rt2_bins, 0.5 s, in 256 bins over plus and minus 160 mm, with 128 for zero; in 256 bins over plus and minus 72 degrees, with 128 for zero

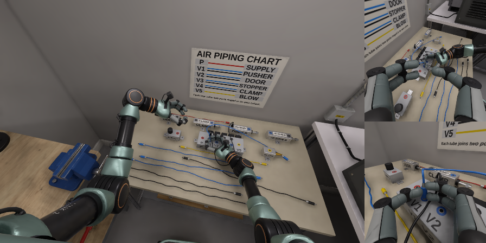R 645 -92 61, 78 60 -17, 62 -79 2, 5, tips 0 -13 130, 12 8 131, -12 9 131. L 607 37 268, 23 -83 -50, -96 -26 0, 22, tips 0 20 129, 12 -19 131, -12 -19 131. Base. Camera 126 8 770, 66 6 -75, 10 -100 0

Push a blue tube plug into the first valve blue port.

0 131 129 142 129 126 128 255 128 128 128 128 128 128 128 128 128 129 128 127 128 128 128 211 128 128 128 128 128 128 128 128 128 128 128 128
